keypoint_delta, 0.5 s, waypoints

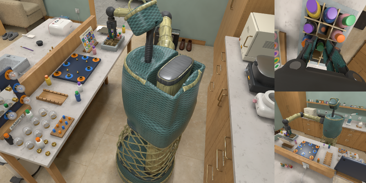R -219 919 1701, 0 100 -1, 96 0 -28, 30. Base. Camera 1015, 2 70 71, 100 -2 0

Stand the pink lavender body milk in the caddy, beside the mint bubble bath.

R493457489494500503503500500 B500500500
